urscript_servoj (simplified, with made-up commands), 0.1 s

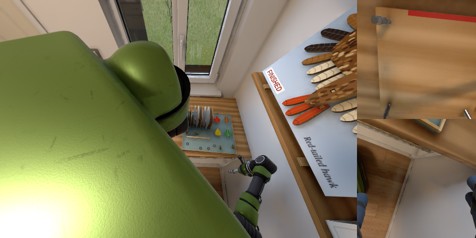R joints -23 16 70 17 -106 23, 511 3 829, 26 14 -96, 97 -4 25, 126, tips 0 -75 146, 12 74 147, -12 74 147. L joints 88 22 63 -38 -70 -105, 34 764 845, 0 0 -100, -90 43 0, 126, tips 0 103 127, 12 -98 131, -12 -100 130. Torso joints 732. Base. Head 64 59. Camera 62 64 1722, 22 46 -86, 90 -43 0
right: servoj([-0.4038, 0.2818, 1.2154, 0.3034, -1.8457, 0.4061])
right: rq_move(0)
right: set_thumb([0.000, -0.075, 0.146])
right: set_index([0.012, 0.074, 0.147])
right: set_middle([-0.012, 0.074, 0.147])
left: servoj([1.5404, 0.3782, 1.0993, -0.6690, -1.2303, -1.8378])
left: rq_move(0)
left: set_thumb([0.000, 0.103, 0.127])
left: set_index([0.012, -0.098, 0.131])
left: set_middle([-0.012, -0.100, 0.130])
set_torso([0.732])
set_base([0.000, 0.000, 0.0000])
set_head([1.1234, 1.0308])

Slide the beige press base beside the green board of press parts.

right: servoj([-0.4034, 0.2823, 1.2134, 0.3031, -1.8448, 0.4053])
left: servoj([1.5748, 0.4160, 1.0492, -0.6377, -1.2026, -1.8758])
left: set_index([0.012, -0.102, 0.128])
left: set_middle([-0.012, -0.101, 0.129])
set_base([0.000, 0.000, 0.0006])
